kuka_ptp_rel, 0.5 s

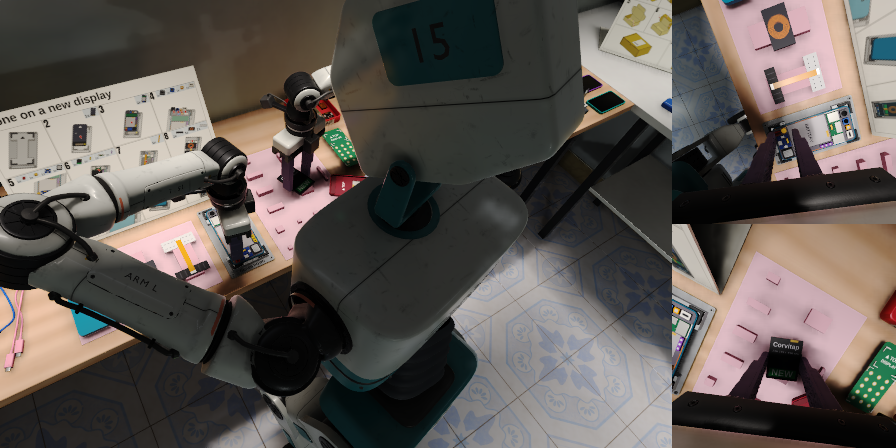R joints 104 35 -109 108 -82 76 -119, 427 -136 844, 0 0 -100, 15 -99 0, 56. L joints 117 32 -115 124 -75 70 -28, 346 109 873, 0 0 -100, 93 -37 0, 30. Torso joints 288. Base. Camera -91 364 1665, 35 -47 -81, -69 -71 12

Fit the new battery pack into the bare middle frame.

R: PTP_REL {A1 0.11, A2 0.05, A3 0.08, A4 0.04, A5 0.11, A6 0.11, A7 -0.02}
R: GRIP(50.9)
L: PTP_REL {A1 -0.45, A2 6.27, A3 -0.58, A4 -1.39, A5 -0.80, A6 2.49, A7 -26.73}
